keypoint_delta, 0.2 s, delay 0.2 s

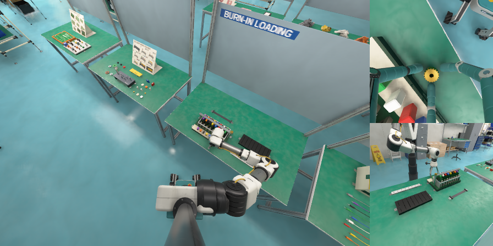R 249 1182 387, 0 100 0, -99 0 16, 36, tips 0 -24 199, 21 12 199, -21 12 199. Base. Camera 1197, 0 88 47, 100 0 0

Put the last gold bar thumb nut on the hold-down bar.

R500500500492500501507500498t500505500i496498500m504498500 B500500500
